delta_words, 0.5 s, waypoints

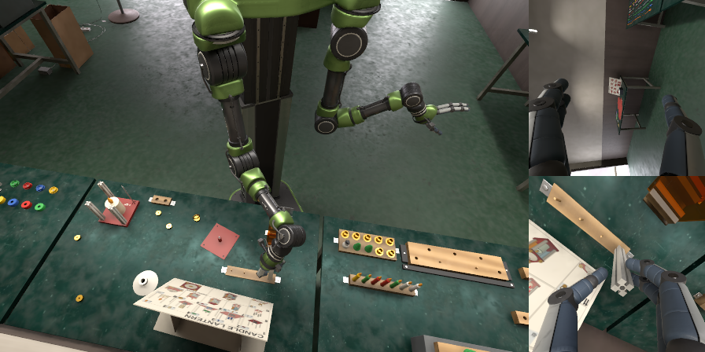R 51 1043 308, 0 100 0, 81 0 58, 25, tips 0 -22 146, 12 20 146, -12 20 146. L 803 766 848, 98 14 -13, -14 99 2, 126, tips 0 75 145, 12 -74 147, -12 -74 147. Base. Camera 1176, 2 81 58, 100 -3 0

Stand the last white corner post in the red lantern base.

R down 1 tipaway 0 close 16t500510500i500493500m500492500 L right 0i500500500 B500500500
